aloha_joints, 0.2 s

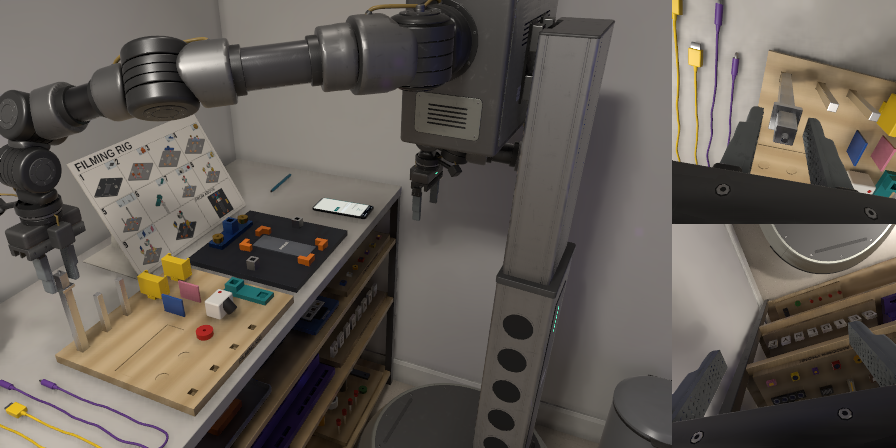R joints -27 6 -12 131 -1 -104 14, 226 -222 26, 0 0 -100, 0 100 0, 110. L joints 89 45 -123 37 -68 25 -87, 564 622 177, 0 1 -100, 11 -99 -1, 37. Torso joints 876. Base. Camera -258 1043 703, 46 -75 -48, -86 -51 -2
[1.556, 0.788, -2.143, 0.646, -1.185, 0.438, -1.511, 0.34, -0.471, 0.101, -0.204, 2.290, -0.015, -1.809, 0.242, 1.00, 0.876, 0.000, 0.000, 0.000]

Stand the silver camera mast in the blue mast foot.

[1.557, 0.790, -2.141, 0.651, -1.186, 0.435, -1.508, 0.00, -0.471, 0.101, -0.204, 2.290, -0.015, -1.809, 0.242, 1.00, 0.876, 0.000, 0.000, 0.000]
